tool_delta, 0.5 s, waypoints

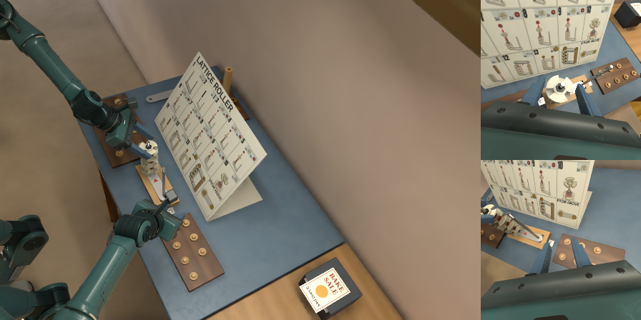R -41 982 525, 35 71 61, 87 0 -50, 39. L -131 982 733, 71 71 -1, -2 0 -100, 59. Base. Camera 1131, 11 81 58, 99 -13 0

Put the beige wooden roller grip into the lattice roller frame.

R500500500 L492500488500500500503 B500500500
